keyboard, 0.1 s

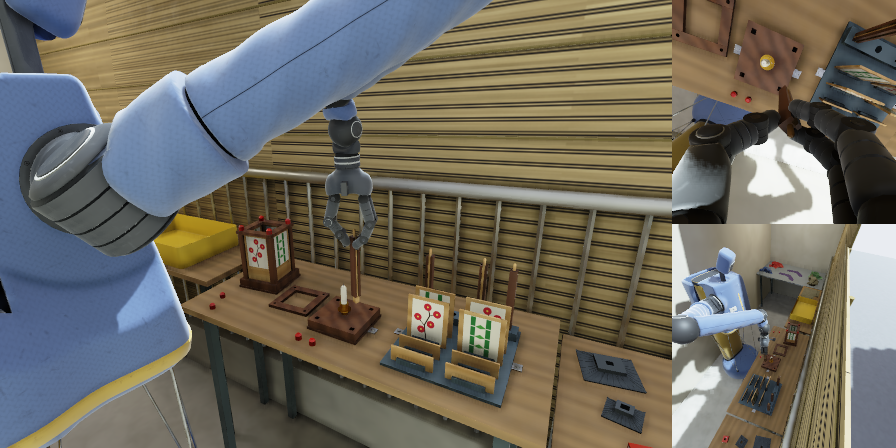R 27 325 871, 3 100 0, 97 -3 -24, 7, tips 0 -15 176, 15 14 178, -15 14 177. Base. Camera 595, -1 31 95, 100 4 0

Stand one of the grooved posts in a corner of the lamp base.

> a18 f6 w4 q4 x7
